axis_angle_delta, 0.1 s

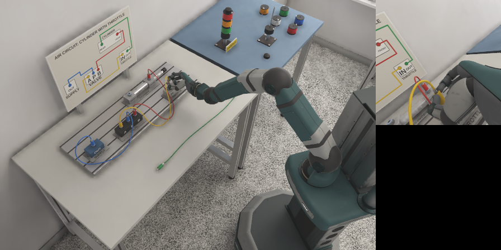R 502 -596 948, 91 -30 -29, -31 -95 2, 2, tips 19 35 106, 18 58 107, 6 45 63. Base. Camera 748 518 2095, -18 -59 -79, -96 29 0

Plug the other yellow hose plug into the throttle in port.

position: -0.1 0.0 0.0; rotation: -0.94 0.33 -0.02 0.2; gripper: 0.0; thumb: 0.1 1.0 -0.5; index: 0.2 -1.0 -0.6; middle: 0.0 -0.1 0.1
base: 0.0 0.0 0.0
